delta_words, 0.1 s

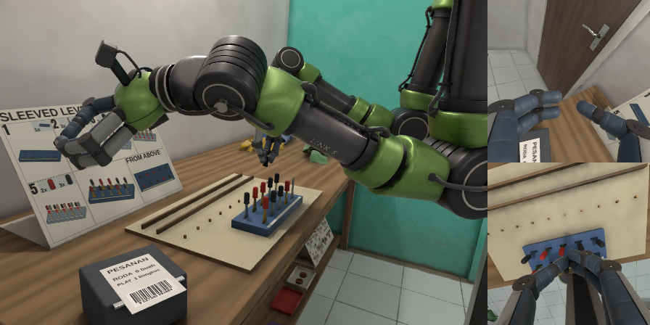R 62 211 826, -1 100 0, 59 1 81, 0, tips 0 -8 145, 12 7 146, -12 11 147. L -229 102 421, -84 51 -20, -39 -32 86, 20, tips 0 19 130, 12 -18 131, -12 -18 130. Base. Camera 364, 1 27 96, 100 -4 0

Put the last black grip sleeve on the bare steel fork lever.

R right 65 up 11 away 32 tipright 1 close 1t500504498i500498499m500494498 L right 0 open 1t500500500i500500500m500500500 B500500500
